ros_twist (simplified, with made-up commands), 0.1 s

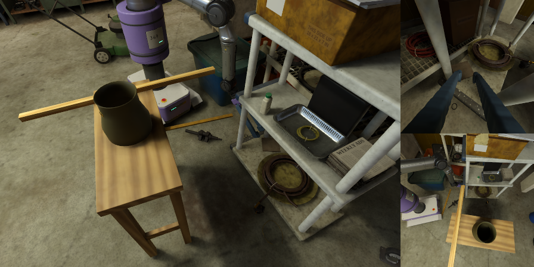R 888 272 164, 63 17 -75, 25 -97 0, 49. Camera 1433 -682 1351, -52 40 -76, 65 76 -4

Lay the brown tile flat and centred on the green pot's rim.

twist: {linear: {x: 0.158, y: 0.062, z: -0.116}, angular: {x: 0.06, y: -0.05, z: 0.21}}
gripper: {position: 0.049}
